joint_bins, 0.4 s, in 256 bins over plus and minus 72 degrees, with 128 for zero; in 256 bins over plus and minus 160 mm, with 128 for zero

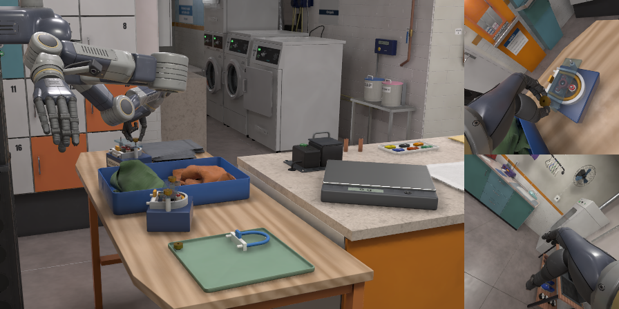R joints 37 90 76 123 -43 -86 -75, 83 -628 425, 0 -34 -94, 14 -93 34, 96, tips 15 -12 123, 21 106 124, 4 106 125, -13 107 122, -28 104 102. L joints 20 49 33 52 -58 -111 112, 383 535 151, 0 0 -100, 97 -25 0, 19, tips 16 -29 124, 24 -64 126, 6 -63 125, -10 -42 56, -22 -42 51. Torso joints 706. Base. Camera 48 -1781 699, 29 92 -26, 95 -30 1

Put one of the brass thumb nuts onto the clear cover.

128 128 128 128 128 128 128 255 128 128 128 128 128 128 128 128 128 128 128 128 128 128 128 128 128 128 126 129 130 130 11 128 128 128 128 128 128 128 128 128 128 128 128 128 128 128 128 128 128 128
